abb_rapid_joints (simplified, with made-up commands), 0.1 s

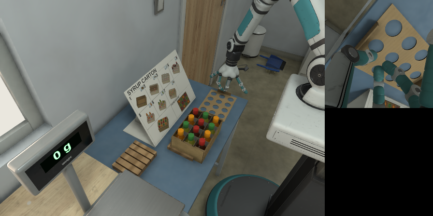R joints 36 46 112 11 26 -126, 438 -246 66, -1 11 -99, 18 98 11, 14, tips 0 -18 146, 110 -36 132, 8 11 146, -8 11 146, -112 -36 129. Torso joints 794. Base. Camera 201 803 870, 38 -62 -69, -85 -53 1
MoveAbsJ [35.8,46.1,112.3,11.1,25.9,-125.8], v10, fine, tool0;
g_MoveTo 13.6;
Set_thumb [0.0,-17.6,146.2];
Set_index [110.1,-36.1,131.6];
Set_middle [7.7,10.9,145.8];
Set_ring [-8.1,10.7,145.9];
Set_little [-112.2,-36.4,129.4];
Set_torso [794.3];
Set_base [0.0,0.0,0.0];

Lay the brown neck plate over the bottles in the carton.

MoveAbsJ [37.9,48.4,109.0,10.6,27.2,-132.9], v150, fine, tool0;
g_MoveTo 10.6;
Set_thumb [0.0,-14.6,145.2];
Set_index [112.1,-36.1,129.6];
Set_middle [6.7,8.9,144.8];
Set_ring [-6.1,8.7,145.0];
Set_little [-113.2,-36.6,128.6];
Set_base [0.2,0.0,0.0];
